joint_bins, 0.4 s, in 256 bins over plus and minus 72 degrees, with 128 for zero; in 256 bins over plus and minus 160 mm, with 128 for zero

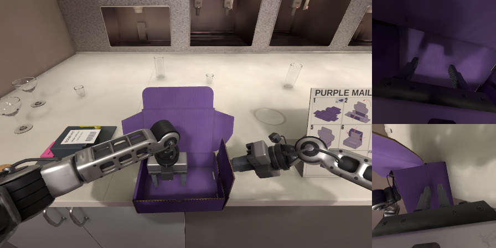R joints 42 59 -61 102 -73 40 -155, 453 -143 88, 26 77 -59, 0 -61 -79, 18. L joints 56 17 -73 84 -123 92 -118, 449 46 15, 1 0 -100, 1 -100 0, 76. Torso joints 475. Base. Head -1 38. Camera 124 -2 511, 79 -1 -62, -2 -100 0

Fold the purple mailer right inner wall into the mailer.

144 119 116 134 96 138 163 82 128 128 128 128 128 128 128 176 128 128 128 128 128 128
